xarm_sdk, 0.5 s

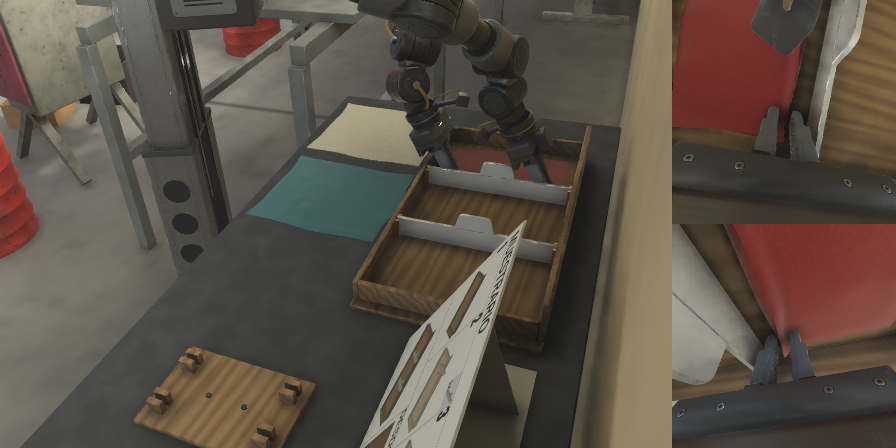R 672 -221 26, 43 -18 -88, 38 93 0, 15. L 498 -150 26, 44 -18 -88, -37 -93 0, 15. Base. Camera 336 -1306 734, -7 81 -58, 100 3 -7
right.set_servo_cartesian([671.6, -221.0, 25.7, -179.7, 28.0, 158.0])
right.set_gripper_position(116)
left.set_servo_cartesian([497.7, -150.0, 25.8, 180.0, -28.2, -22.0])
left.set_gripper_position(116)
base.move(0.0, 0.0, 0.0)

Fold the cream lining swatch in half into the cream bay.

right.set_servo_cartesian([635.2, -205.2, 102.9, -180.3, 26.6, 155.7])
right.set_gripper_position(324)
left.set_servo_cartesian([463.3, -127.3, 101.9, 180.4, -26.5, -24.2])
left.set_gripper_position(324)
